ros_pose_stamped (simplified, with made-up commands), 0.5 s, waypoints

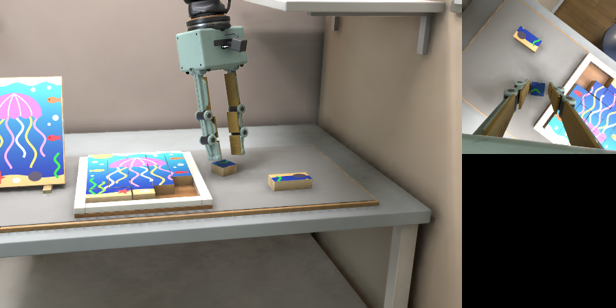R 811 -477 812, -19 -12 -97, -50 87 0, 51. Base. Camera -298 -251 1164, 93 -20 -31, -20 -98 2
pose: {position: {x: 0.8107, y: -0.4767, z: 0.8121}, orientation: {x: 0.256, y: -0.960, z: 0.031, w: 0.108}}
gripper: {position: 0.0515}
base: {forward: 0.0000, left: 0.0000, turn_left: 0.000}

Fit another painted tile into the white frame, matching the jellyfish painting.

pose: {position: {x: 0.8121, y: -0.4768, z: 0.7949}, orientation: {x: 0.258, y: -0.960, z: 0.028, w: 0.102}}
base: {forward: -0.0001, left: -0.0001, turn_left: 0.000}
